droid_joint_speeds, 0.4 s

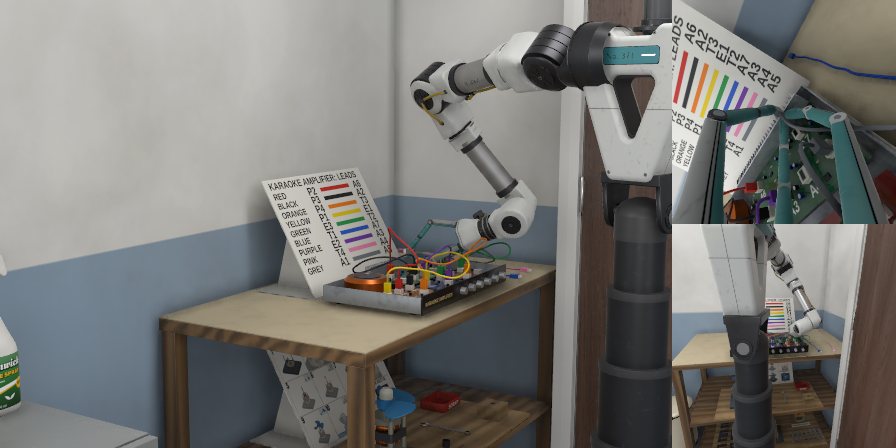R joints 137 97 101 107 -27 -101 21, -75 -698 898, 26 -88 -39, -11 37 -92, 12, tips 0 -21 199, 7 4 197, -7 4 197. Torso joints 493. Base. Camera 1673 1065 1345, -64 -76 -15, -76 64 0

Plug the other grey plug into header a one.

[-0.03, -0.06, -0.02, 0.08, 0.00, -0.04, 0.04, 1.00, 0.000, 0.006, 0.000, -0.003, -0.002, -0.001, 0.003, -0.001, -0.001, 0.000, 0.000, 0.000, 0.000]
